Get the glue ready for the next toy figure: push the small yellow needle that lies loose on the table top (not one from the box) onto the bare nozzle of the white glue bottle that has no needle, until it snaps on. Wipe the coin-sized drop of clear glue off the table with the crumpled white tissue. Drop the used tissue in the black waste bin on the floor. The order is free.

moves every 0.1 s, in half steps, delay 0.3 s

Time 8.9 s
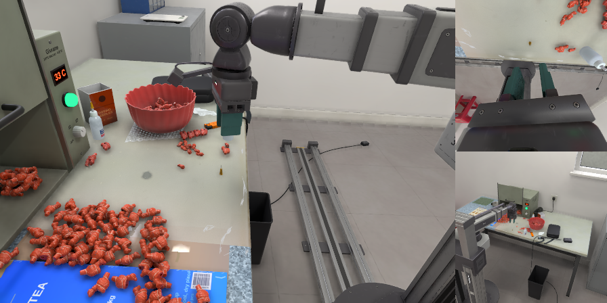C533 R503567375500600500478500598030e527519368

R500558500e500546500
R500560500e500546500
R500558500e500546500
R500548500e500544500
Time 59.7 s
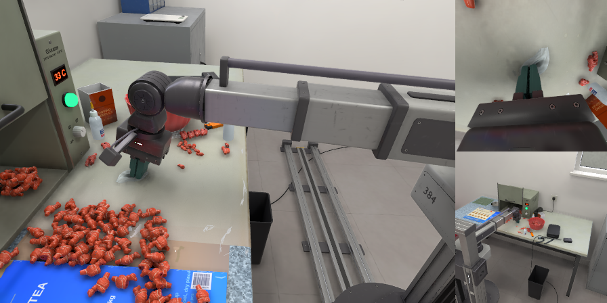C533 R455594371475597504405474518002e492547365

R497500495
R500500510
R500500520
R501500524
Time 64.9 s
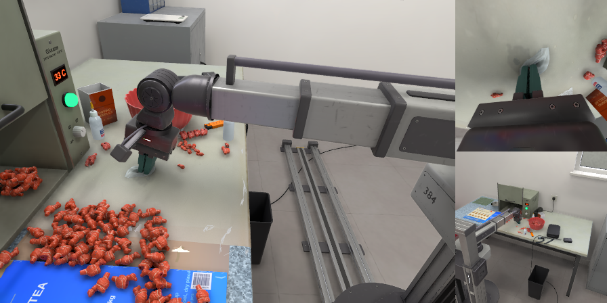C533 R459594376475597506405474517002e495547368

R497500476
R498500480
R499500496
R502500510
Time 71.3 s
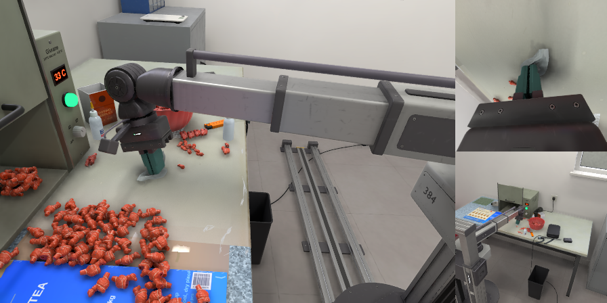C533 R465594374525596487405527516002e478547376

R492500469
R490500469
R490500469
hold
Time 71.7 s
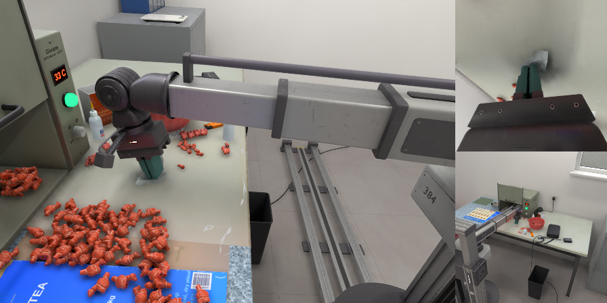C533 R465594370526597496405526517002e477547368

R499500504
R501500524
R503500532
R503500532
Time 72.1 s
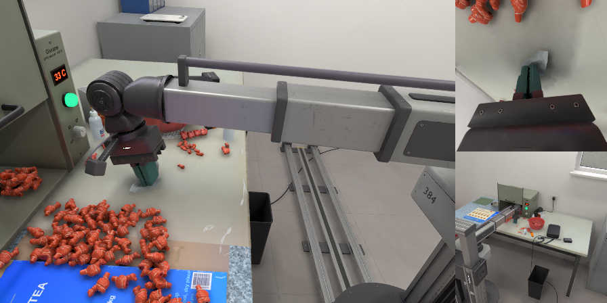C533 R463594365526597496405526517002e476547364

R503500532
R500500518
R497500495
R493500477
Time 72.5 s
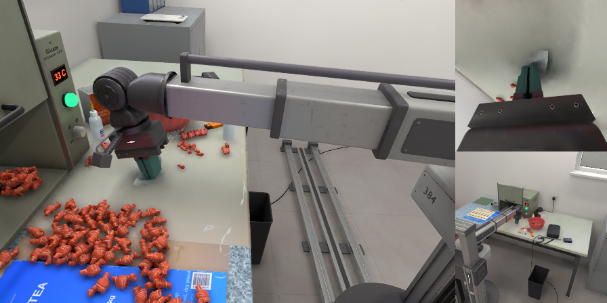C533 R464594371526597495405526517002e476547368

R490500471
R490500469
R492500469
R494500483
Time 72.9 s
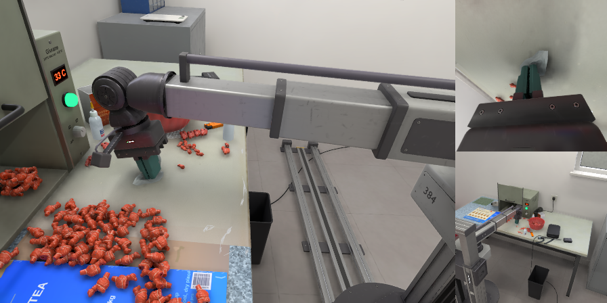C533 R463594370526597496405526517002e476547368

R497500505
R501500522
R502500530
R503500532
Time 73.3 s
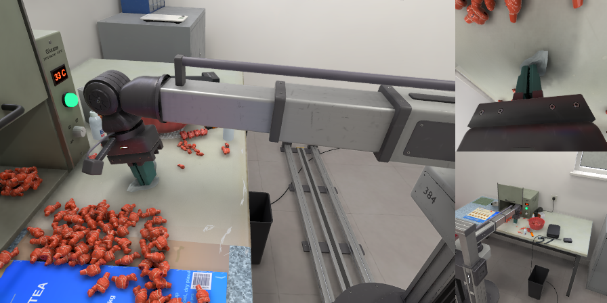C533 R462594366526597496405526517002e474547364

R503500532
hold
R495500497
R491500477
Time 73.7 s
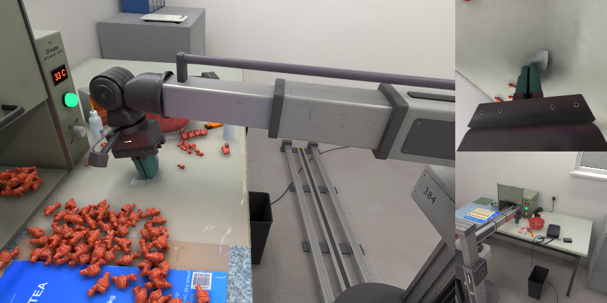C533 R462594372526597495405526517002e474547369

R492500471
R492500469
R492500469
R493500475
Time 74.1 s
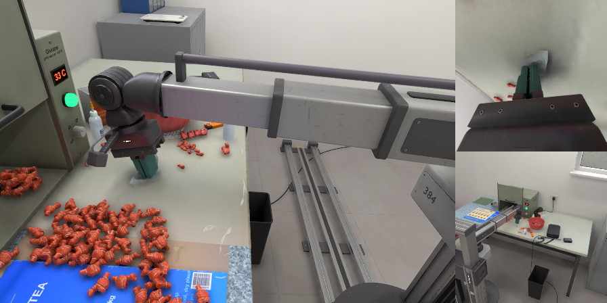C533 R462594370526597496405526517002e474547369

R495500487
hold
hold
hold
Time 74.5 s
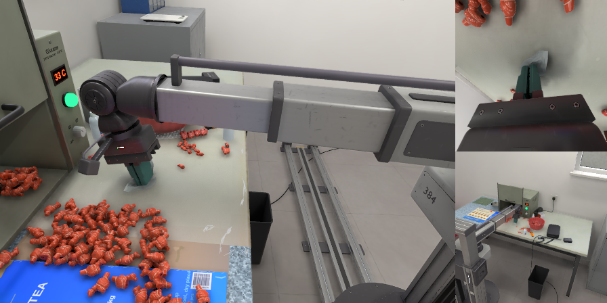C533 R461594365526597496405526517002e473547364

R500500512
R501500524
R503500532
R503500532
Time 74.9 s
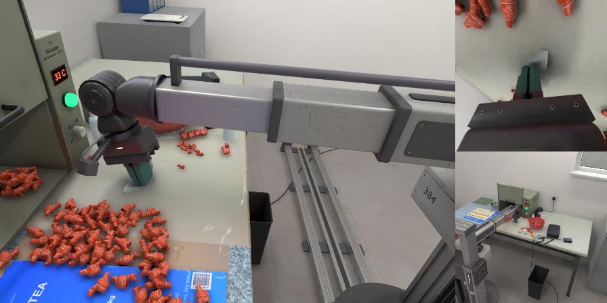C533 R460594365526597496405526517002e473547363

R503500532
R502500528
R499500506
R495500485
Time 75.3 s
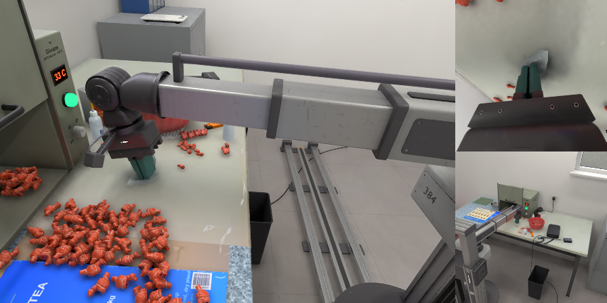C533 R461594371526597495405526517002e473547368

R492500473
R490500469
R490500469
R492500473
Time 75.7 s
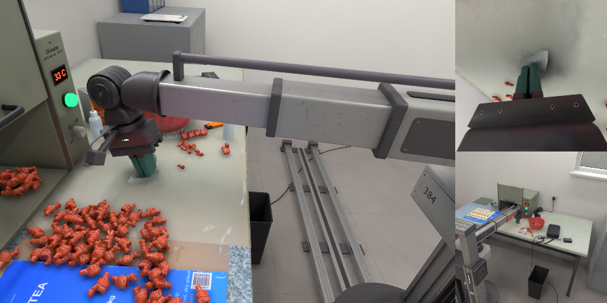C533 R461594372526597496405526517002e473547370

R496500493
R499500516
R502500528
R503500532
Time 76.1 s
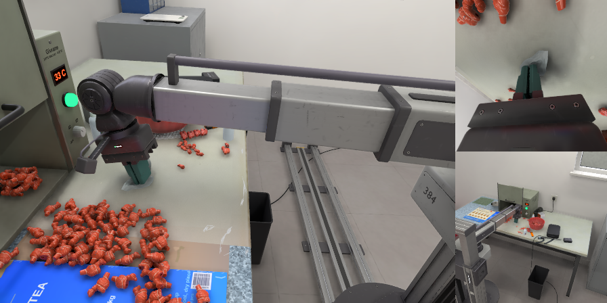C533 R459594366526597496405526517002e471547365

R503500532
R502500528
R497500507
R495500485
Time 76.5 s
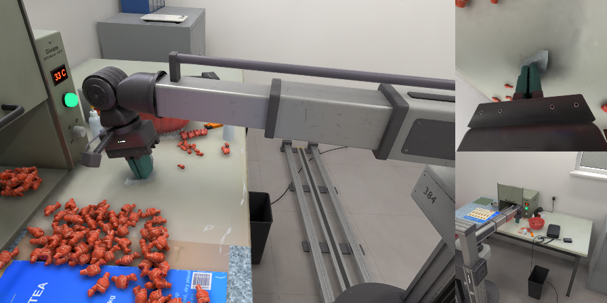C533 R459594371526597495405526517002e471547368

R492500473
R492500469
R490500469
R490500473
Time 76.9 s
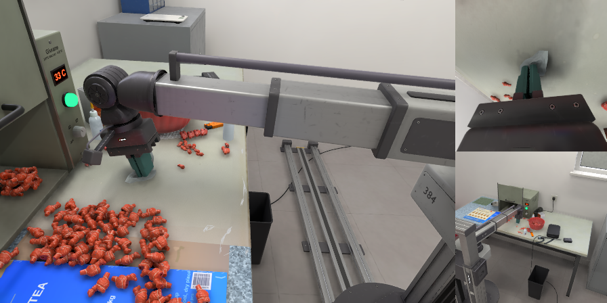C533 R459594372526597496405526517002e471547370

R494500493
R501500516
R502500528
R503500532
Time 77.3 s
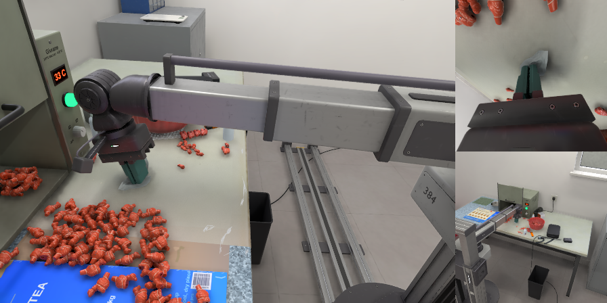C533 R457594366526597496405526517002e470547365

R503500532
R502500528
R498500509
R495500485
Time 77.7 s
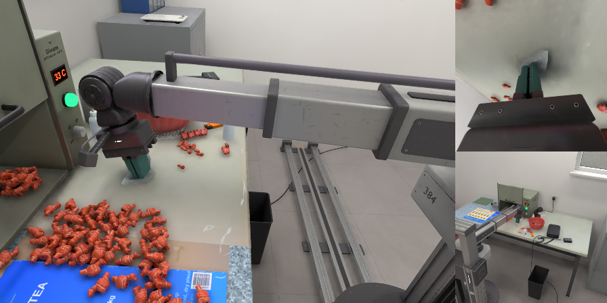C533 R458594372526597495405526517002e470547369

R492500473
R492500469
R490500469
R490500473
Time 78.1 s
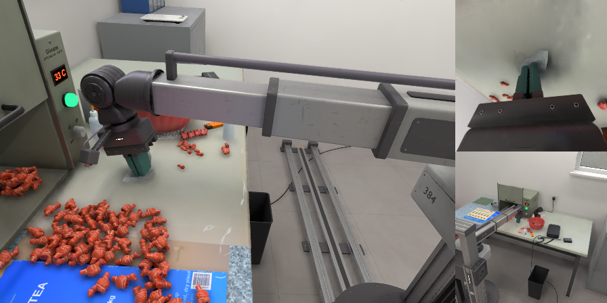C533 R458594372526597496405526517002e470547370

R496500493
R501500514
R502500528
R503500532
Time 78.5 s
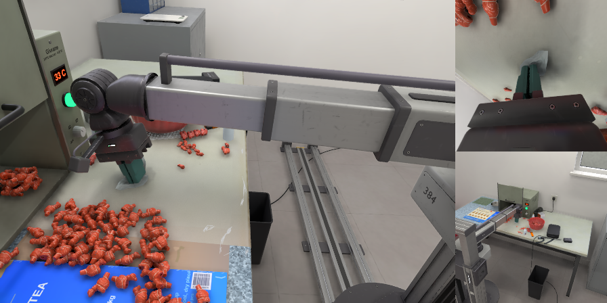C533 R456594367526597496405526517002e468547365

R503500532
R502500530
R494500522
R486500509
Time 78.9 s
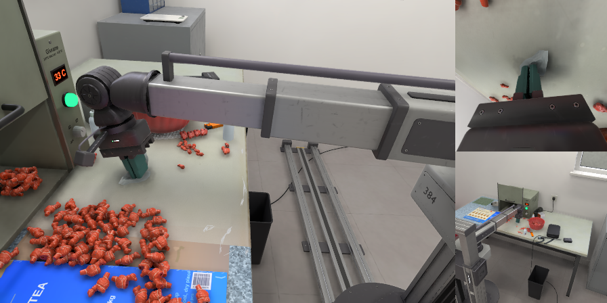C533 R457594372526597495405526517002e469547369

R482500502
R482500500
hold
R494500499
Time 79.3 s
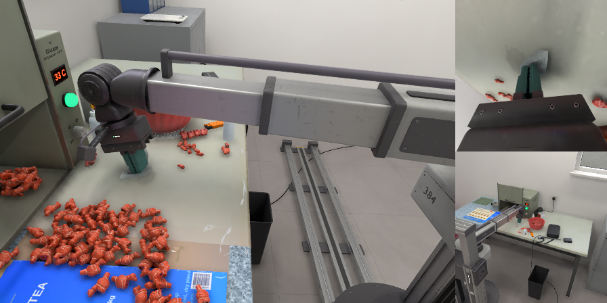C533 R455594375526597495405526517002e467547373

hold
hold
hold
R498498500
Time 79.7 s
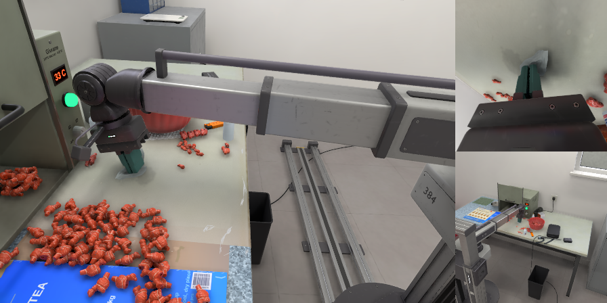C533 R453594375526597495405526517002e465547373

R498486500e500486500
R500470500e500470500
R500454500e498458500
R500444500e496454501
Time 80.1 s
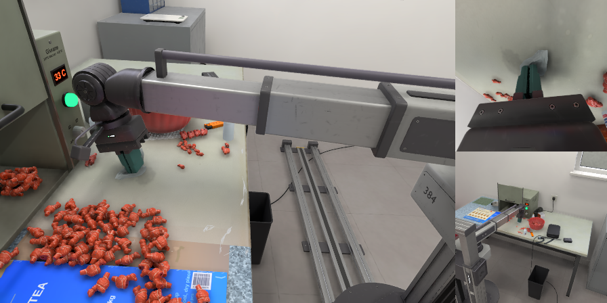C533 R453594375526597495405526517002e465547373

R500442500e496454501
R500444500e498454498
R500442500e498456498
R500442500e498454498
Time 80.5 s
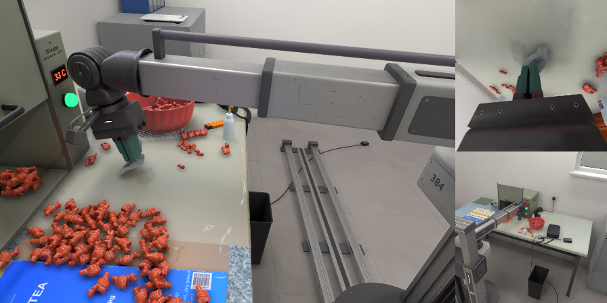C533 R453585375526596495405527517002e465539373

R500442500e498454498
R500442500e500454500
R500450500e502456500
R500464500e504464499
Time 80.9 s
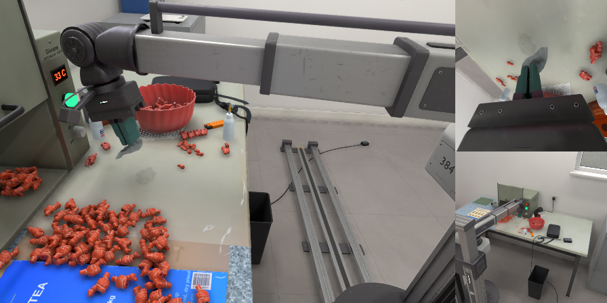C533 R453575375527596495405527517002e465529373

hold
hold
hold
hold
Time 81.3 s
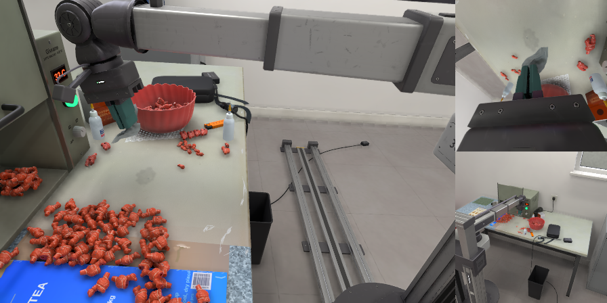C533 R453567375525597495405526517002e465520373

hold
R500506500
R500518500e500518498
R500532500e500532498
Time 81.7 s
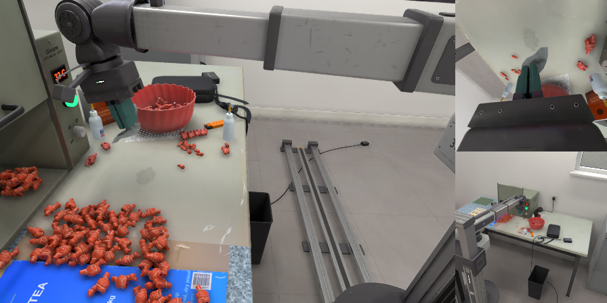C533 R453567375525597495405526517002e465520373

R500546500e502540498
R500558500e504544499
R500558500e504546499
R500558500e502546500
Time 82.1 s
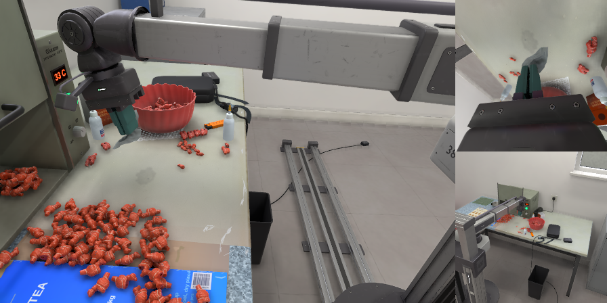C533 R453571375525597495405526517002e465523373

R500558500e500544498
R500556500e500546498
R500558500e500546498
R500556500e500546500
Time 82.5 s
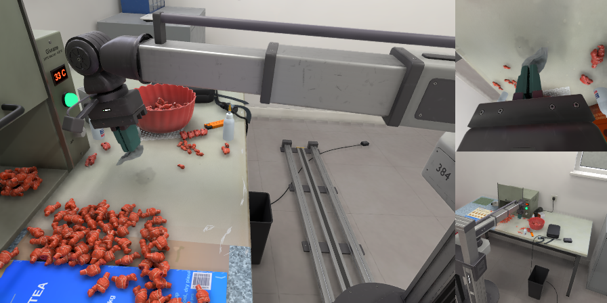C533 R453582375524597495405525517002e466533373

R500548500e496544501
R500532500e496534501
hold
hold
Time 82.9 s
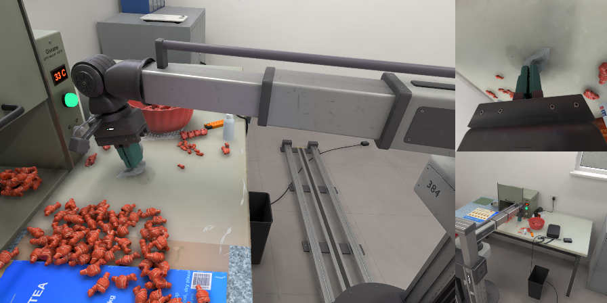C533 R453592375525597495405525517002e466543373

hold
hold
R517502494
R534502489
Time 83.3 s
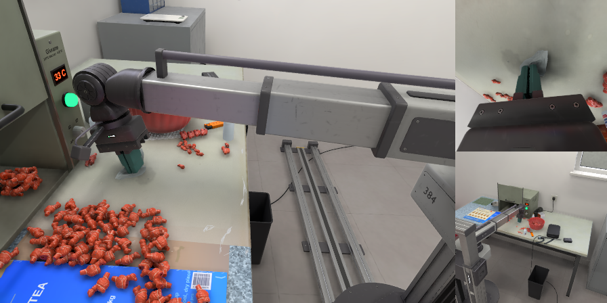C533 R453594375525597495405526517002e465547373

R544500485
R541500483
R528500478
R511500475
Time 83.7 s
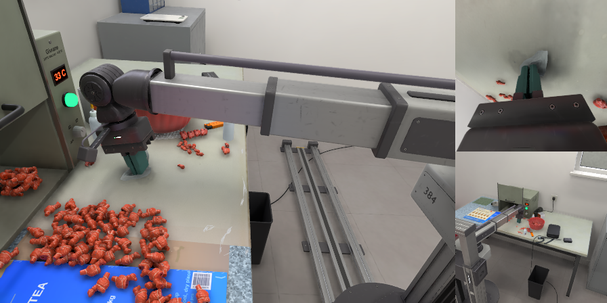C533 R457595374524597495405525517002e468548372

R501500473
R498500472
R498500472
R497500476
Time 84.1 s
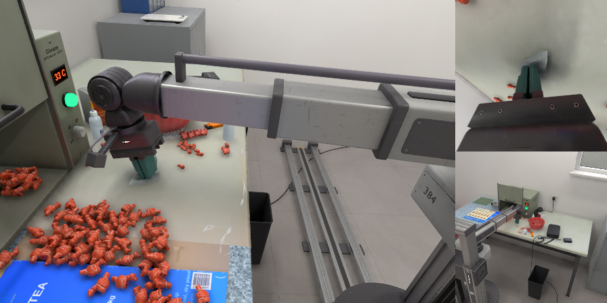C533 R461594370525597496405525517002e474547368

R500500492
R504502511
R507500523
R508500529
